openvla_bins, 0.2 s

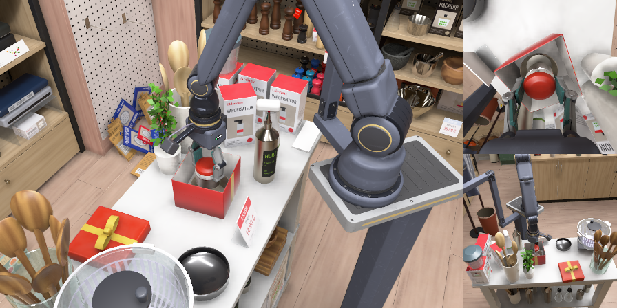R -51 30 945, 0 73 68, -72 -47 51, 55. Camera 761, 0 -73 -69

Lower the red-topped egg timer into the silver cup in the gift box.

128 142 141 128 128 128 112
